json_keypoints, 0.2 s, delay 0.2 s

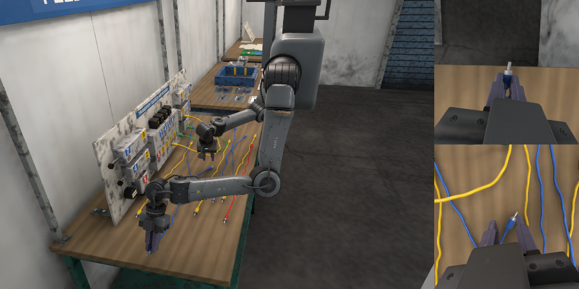R 371 -33 74, 5 -37 -93, -99 -12 0, 33. L 425 563 68, 6 39 -92, 99 -15 0, 14. Base. Camera 38 1190 871, 20 -85 -49, -98 -22 -2
{"right": {"points": [365.8, 12.3, 184.6, 397.7, -29.5, 73.5, 344.8, -35.8, 73.5]}, "left": {"points": [417.6, 516.6, 178.5, 441.8, 560.3, 68.0, 407.8, 565.6, 68.0]}, "base": [0.0, 0.0, 0.000]}

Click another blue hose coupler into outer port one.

{"right": {"points": [365.3, 12.8, 184.5, 397.1, -28.9, 73.4, 344.3, -35.3, 73.4]}, "left": {"points": [416.7, 517.0, 179.1, 433.9, 561.8, 68.6, 413.7, 564.9, 68.6]}, "base": [-0.1, -0.3, 0.000]}
